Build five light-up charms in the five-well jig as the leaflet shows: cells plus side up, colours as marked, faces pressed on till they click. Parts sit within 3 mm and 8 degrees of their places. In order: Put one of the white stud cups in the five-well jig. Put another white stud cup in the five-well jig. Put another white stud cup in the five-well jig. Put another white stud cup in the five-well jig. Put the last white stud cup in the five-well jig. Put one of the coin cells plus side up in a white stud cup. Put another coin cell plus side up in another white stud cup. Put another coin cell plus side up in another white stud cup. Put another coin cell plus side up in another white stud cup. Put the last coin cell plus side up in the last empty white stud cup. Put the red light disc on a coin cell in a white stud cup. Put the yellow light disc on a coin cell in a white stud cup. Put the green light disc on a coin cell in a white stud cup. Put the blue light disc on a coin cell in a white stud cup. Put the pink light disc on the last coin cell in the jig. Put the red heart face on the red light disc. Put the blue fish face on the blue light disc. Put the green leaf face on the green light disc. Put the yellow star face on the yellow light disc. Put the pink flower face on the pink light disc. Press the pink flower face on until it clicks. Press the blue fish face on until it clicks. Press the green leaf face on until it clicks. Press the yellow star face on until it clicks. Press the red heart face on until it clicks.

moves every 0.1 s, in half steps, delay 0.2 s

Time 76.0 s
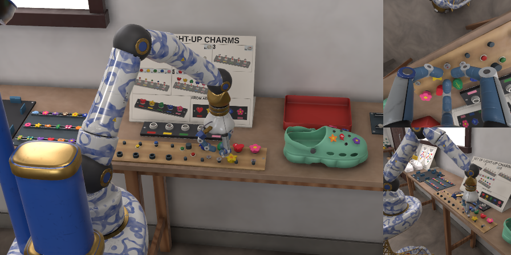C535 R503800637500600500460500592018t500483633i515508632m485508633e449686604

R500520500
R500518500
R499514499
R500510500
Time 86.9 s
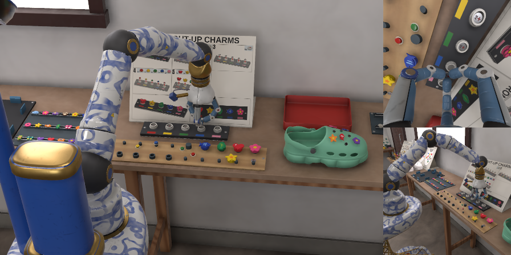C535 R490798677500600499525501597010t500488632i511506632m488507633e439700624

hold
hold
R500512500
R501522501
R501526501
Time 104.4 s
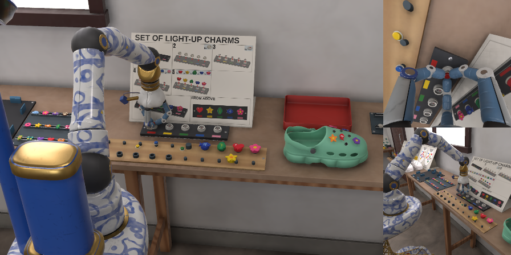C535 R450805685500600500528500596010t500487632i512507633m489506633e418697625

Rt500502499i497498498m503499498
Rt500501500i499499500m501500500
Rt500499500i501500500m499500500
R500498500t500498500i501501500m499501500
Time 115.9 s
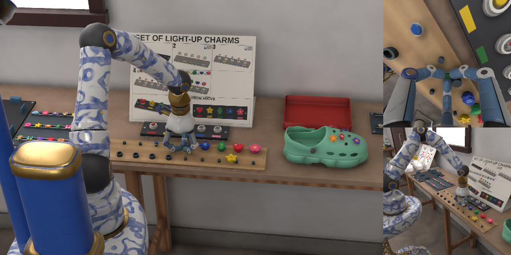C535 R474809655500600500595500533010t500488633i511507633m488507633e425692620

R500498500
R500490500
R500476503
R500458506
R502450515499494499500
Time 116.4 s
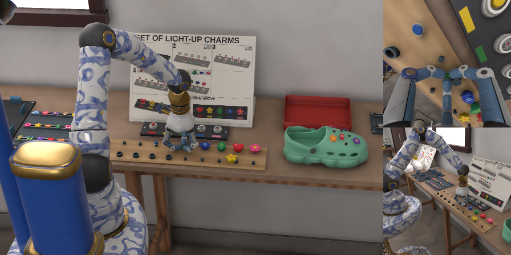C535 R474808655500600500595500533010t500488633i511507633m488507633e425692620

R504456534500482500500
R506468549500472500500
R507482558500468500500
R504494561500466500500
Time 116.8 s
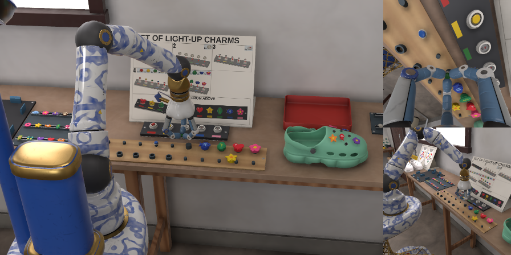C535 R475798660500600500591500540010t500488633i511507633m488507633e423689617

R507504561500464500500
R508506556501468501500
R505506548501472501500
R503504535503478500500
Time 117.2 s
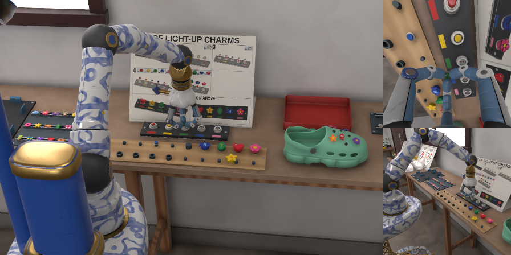C535 R476797673500600499578500562010t500488633i511507633m488507633e426694622

R502502524501486499500
R502500515500492500500
hold
R500498503503500500500
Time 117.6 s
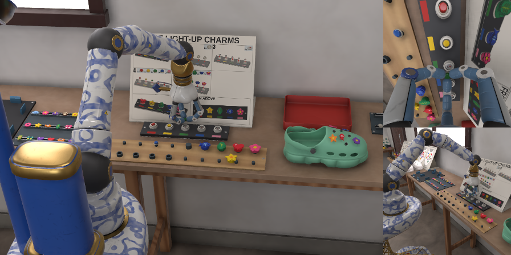C535 R477798680500600499569500573010t500488633i511507633m488507633e429699625

R500498500503500500500
hold
hold
R499510499
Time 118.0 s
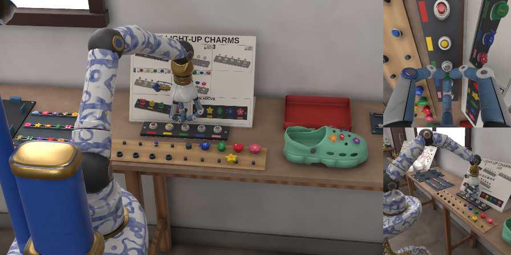C535 R477798681500600500568500573010t500488633i511507633m488507633e429699626

R499520499
R500524500
R501522499
R501518499
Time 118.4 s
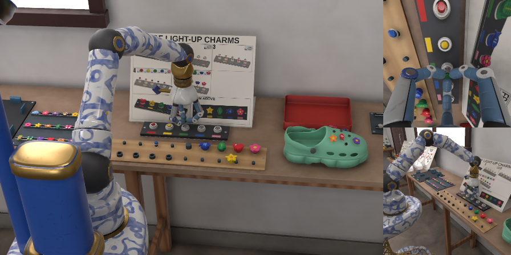C535 R477801681500600500568500573010t500488633i511507633m488507633e429700626

R499514499
R500508500
R500504500
R500502500
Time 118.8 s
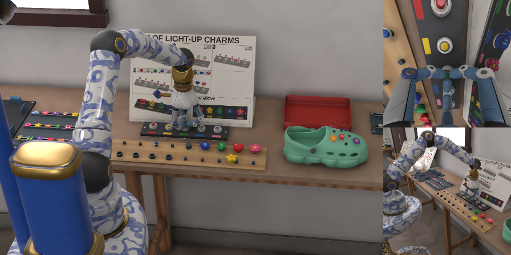C535 R477804681500600500568500573010t500488633i511507633m488507633e430701627

Re493506505
hold
hold
Rt500502499i497498498m503498498
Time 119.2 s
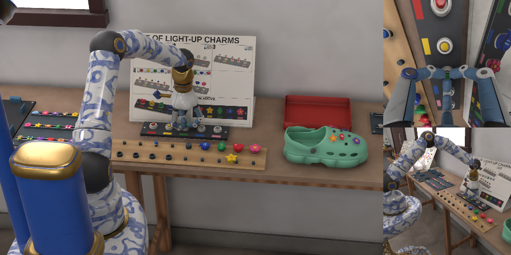C535 R477805681500600500568500573010t500488633i511507633m488507632e429702628

R500500500t500501499i499499499m501499499
Rt500499500i501500500m499500500
R500498500t500498500i501501500m499501500
R500492500t500497500i502501500m498501500
R499484499t500497500i502502500m498501500
R493472493i502501500
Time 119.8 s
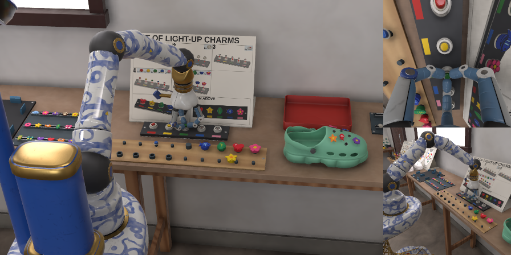C535 R477805681500600500568500573011t500487633i512507633m488507632e429702628

R484464485
R463468469
R444480454497500500500
R434494445
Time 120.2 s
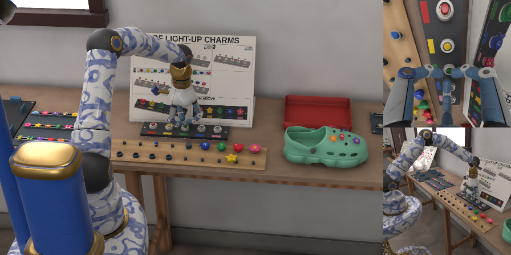C535 R475799679500600501568499573016t500484633i514508633m486508632e427698625

R433502443
R440504447
R450504457
R465504470
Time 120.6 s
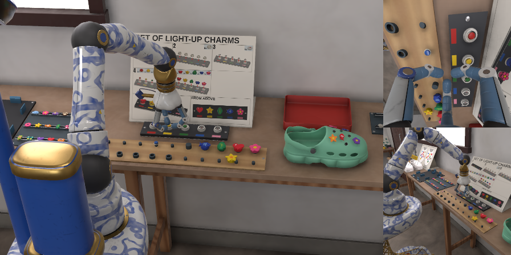C535 R462797668500600500568499573017t500484633i514508633m486508632e419689616

R477502481
R490500491
R497500497
R500500500
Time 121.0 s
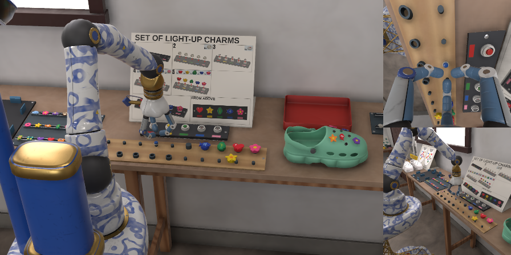C535 R454798661500600500568500573017t500484633i514508633m486508632e416685611

hold
R500502500
R499512501
R499522501
R499528501
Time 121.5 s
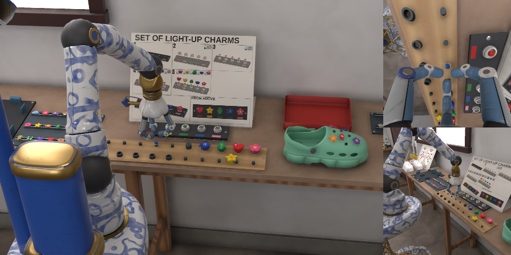C535 R454799661500600500568500573017t500484633i514508633m486508632e416685610

R500530500
R500526500
R500520500
R500512500
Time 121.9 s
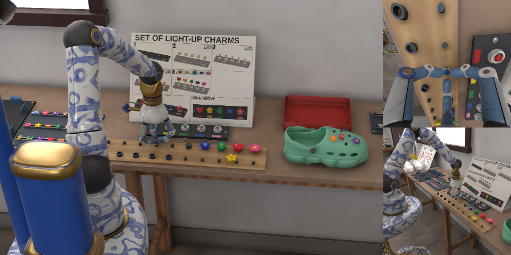C535 R453805661500600499568500573017t500484633i514508633m486508632e416687614

R501506499
R501502499
hold
R500500500
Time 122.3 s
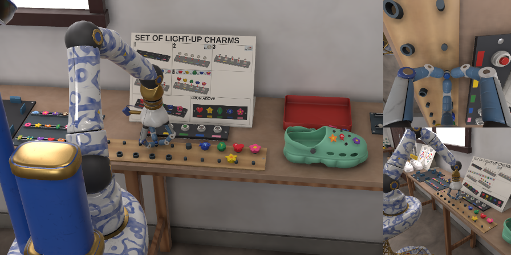C535 R453807661500600500568500573017t500484633i514508633m486508632e417688615

hold
Rt500503500i498498500m502499500
Rt500505500i496497500m504498500
Rt500505500i496497500m504498500
Rt500505500i495498500m504498500
Rt500501498i497499498m502499498
Rt500502497i496498496m504498496
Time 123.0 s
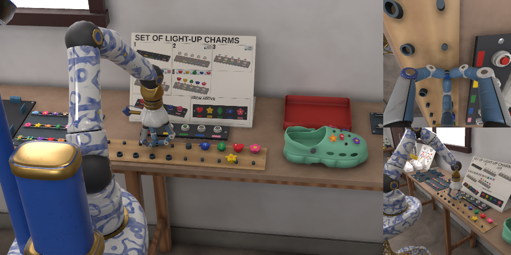C535 R454807661500600500568500573011t500487633i512507633m488507633e417688615

R500502500
R500494500m503498498
R500482500t500502499i497498498
R504466501
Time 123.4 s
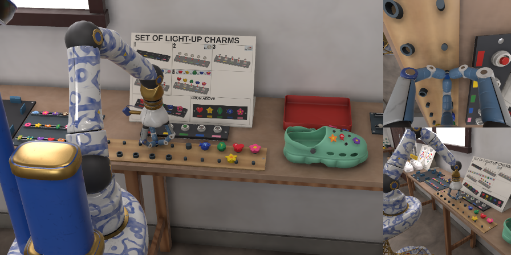C535 R453807661500600500568500573010t500487632i511506632m488506632e417688615

R513456507
R535456518
R561464532
R578482539
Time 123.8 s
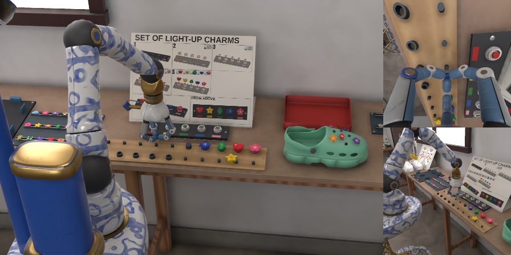C535 R455801662500600500568500573010t500487632i511506632m489506632e417686612

R587496542e540538545
R591506543e546546548
R588510543503500500500e550548543
R575510537
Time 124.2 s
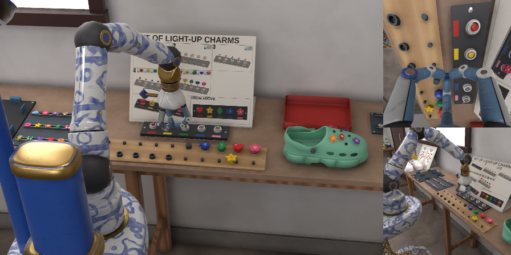C535 R470796669500600499568501573010t500487632i511506632m489506632e424691618

R561506529
R543502521
R530500514
R516500506
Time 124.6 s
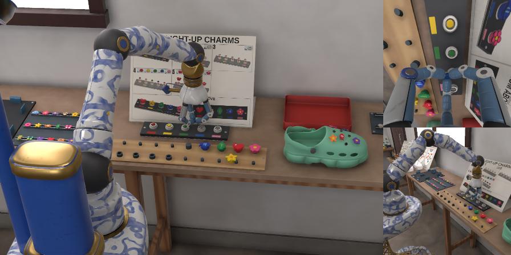C535 R486798677500600499568501573009t500488632i511506632m489506632e434700626

hold
hold
hold
R499508499
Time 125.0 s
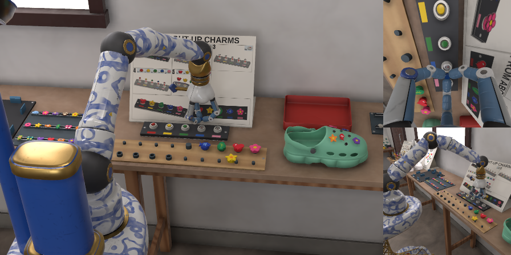C535 R490798679500600500568500573009t500488632i511506632m489506632e436703627

R499518499
R499524499
R501524499
R501518499
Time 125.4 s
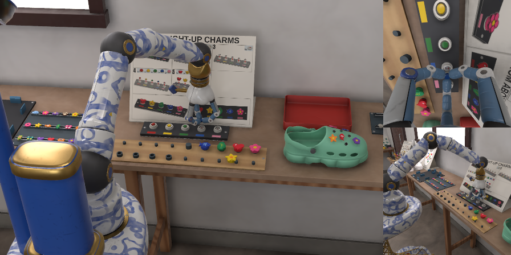C535 R490800679500600500568500573009t500488632i511506632m489506632e436703628

R500514500
R500508500
R500504500
hold
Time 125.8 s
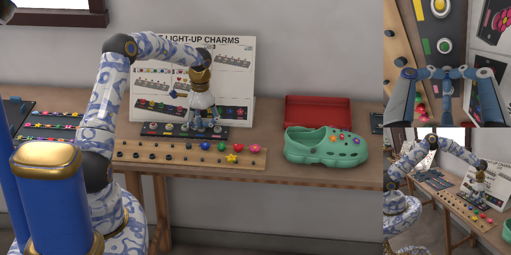C535 R490804679500600500568500573009t500488632i511506632m489506632e437705629

hold
R500500500
hold
Ri499499499
Rt500501500i499500500m501500500
Rt500499500i501500500m499500500
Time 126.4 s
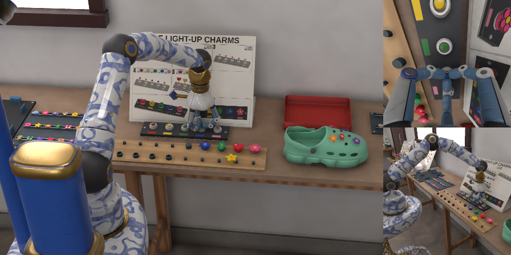C535 R490805679500600500568500573009t500488632i511506632m489506632e437705629

Rt500498500i501501500m499501500
R500498500t500497500i502501500m498501500
R500490500t500497500i503502500m497502500
R499482499t500497500
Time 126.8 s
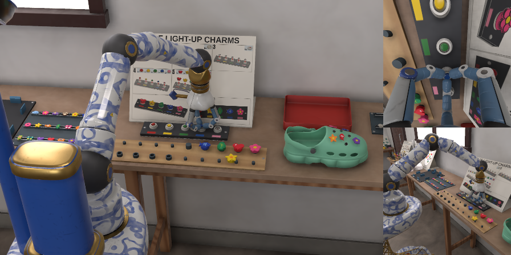C535 R490805679500600500568500573011t500486632i512507632m488507632e437705629

R487470496
R473464494500498500500
R444468489
R419482485500498500500
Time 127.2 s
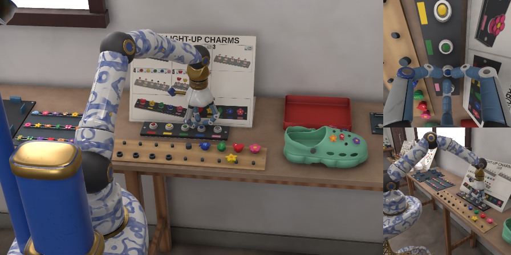C535 R488800678500600500568500573017t500483632i514508632m485508632e436703628

R403494481
R399500480497498500500
R396502480497496500500
R396502480e442474471
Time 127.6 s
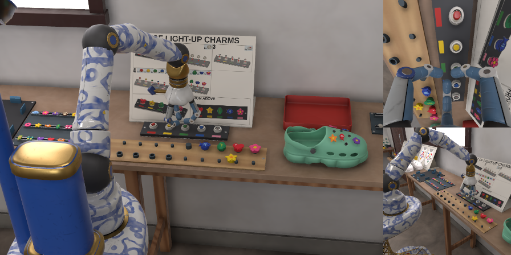C535 R471797675501600501567499574018t500483632i515508632m485508632e426694622

R396502480499498501500e444478470
R396504480499498501500e449480469
R396504480499496501500
R397504479
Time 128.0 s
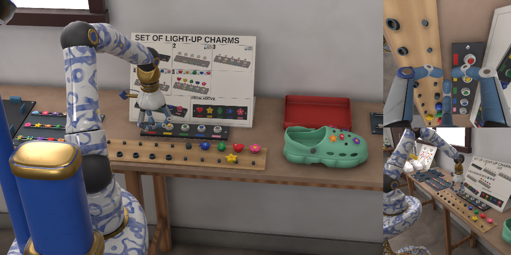C535 R449798671500600501566499576018t500483632i515508632m485508632e414688615

R397502479500498500500
R402502480499496499500
R414502484
R430502487499498501500
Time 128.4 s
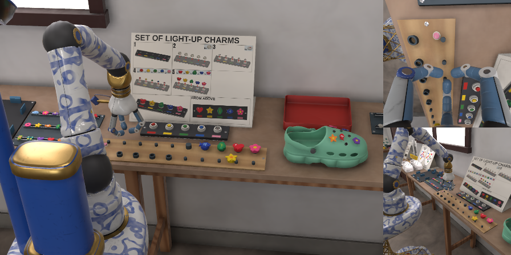C535 R426798666501600501564499577018t500483632i515508632m485508632e405684608

R449500491
R467500491
R484500496
hold
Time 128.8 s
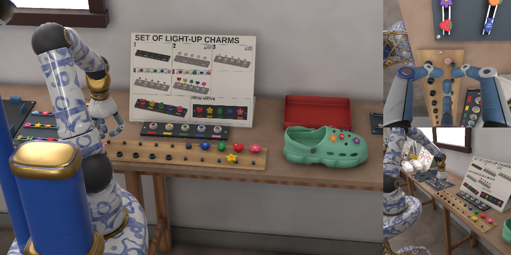C535 R413799664501600500563499578018t500483632i515508632m485508632e399683604

hold
hold
R500514503500498500500
R499528507500496500500
R499534507500496500500
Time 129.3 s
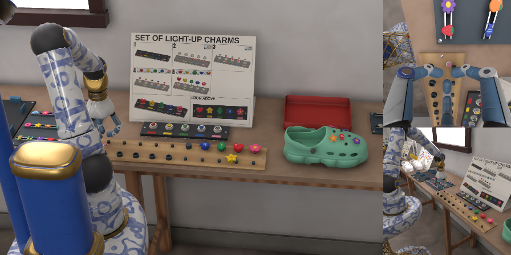C535 R412799664500600500563500578018t500483632i515508632m485508632e398683603

R500534503500496500500
R500528500
R500524500
R500516500
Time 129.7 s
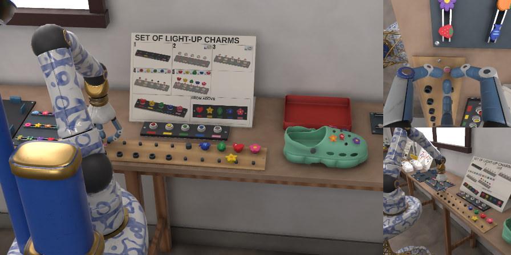C535 R411805665500600500561500580018t500483632i515508632m485508632e398686608

R500508500
R500502500
hold
hold
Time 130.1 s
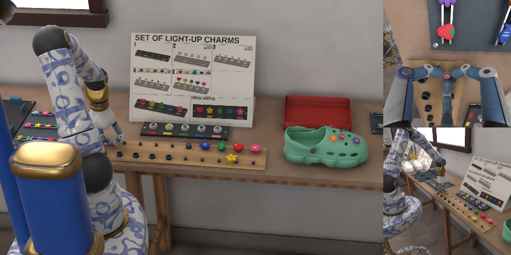C535 R411809665500600500560500580018t500483632i515508632m485508632e397688610

R500500500t500505500i496498500m504498500
hold
Rt500505500i496498500m504498500
Rt500504500i496498500m504498500
Rt500500499i499499499m501499499
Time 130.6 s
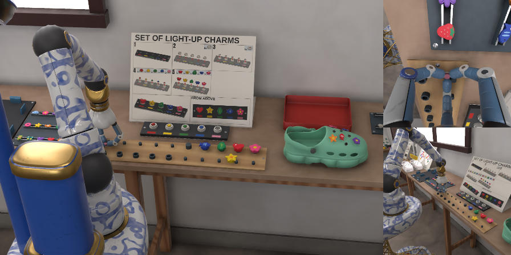C535 R411809665500600500560500580011t500487632i512507632m488507632e397688610

Rt500502498i496498497m504498497
R500498500
R500488500
R503472500
R507454501
